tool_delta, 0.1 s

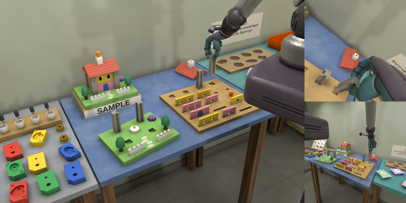R 258 527 1236, 0 100 0, -48 0 88, 18, tips 16 31 124, 23 65 125, 6 63 125, -10 40 59, -21 40 54. Base. Camera 671, -2 52 85, 100 4 0

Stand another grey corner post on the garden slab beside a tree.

R531489446500500489485t500508498i499497499m500497499r500501499l500501499 B500500500
